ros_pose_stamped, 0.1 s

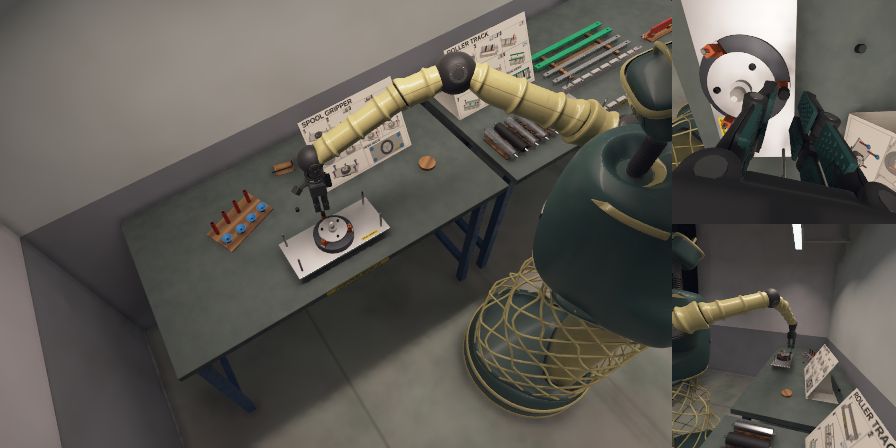R 873 184 1027, 0 -1 -100, 66 -75 1, 25. Base. Camera 266 916 2289, 34 -44 -83, -88 -47 -11
pose: {position: {x: 0.8725, y: 0.1840, z: 1.0268}, orientation: {x: 0.936, y: 0.353, z: 0.001, w: 0.004}}
gripper: {position: 0.0252}
base: {forward: 0.0000, left: 0.0000, turn_left: 0.000}

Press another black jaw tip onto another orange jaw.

pose: {position: {x: 0.8725, y: 0.1841, z: 1.0265}, orientation: {x: 0.936, y: 0.352, z: 0.001, w: 0.005}}
base: {forward: 0.0000, left: 0.0000, turn_left: 0.011}
